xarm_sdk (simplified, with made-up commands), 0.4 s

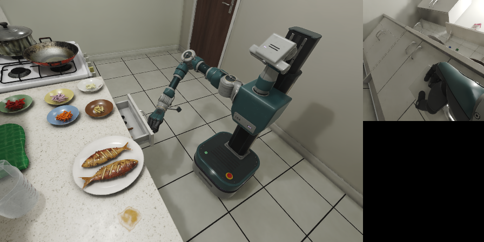R 459 -278 20, 57 38 -73, 56 47 68, 16, tips 17 25 106, 17 68 107, 6 44 74, -10 40 66, -21 39 59. Camera 809 250 783, -51 -49 -71, -77 62 12
arm.set_servo_cartesian([459.2, -277.9, 20.4, 137.2, 3.0, 127.0])
arm.set_gripper_position(138)
arm.move_thumb(16.7, 25.5, 106.0)
arm.move_index(17.2, 68.3, 107.3)
arm.move_middle(6.3, 43.8, 74.2)
arm.move_ring(-9.9, 40.1, 66.0)
arm.move_little(-20.9, 39.2, 59.4)

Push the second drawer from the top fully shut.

arm.set_servo_cartesian([551.9, -291.0, 19.7, 137.4, 2.9, 127.0])
arm.move_thumb(16.7, 25.4, 106.0)
arm.move_index(17.1, 68.1, 107.3)
arm.move_middle(6.3, 43.8, 74.3)
arm.move_ring(-10.0, 39.9, 65.3)
arm.move_little(-21.1, 39.6, 60.5)
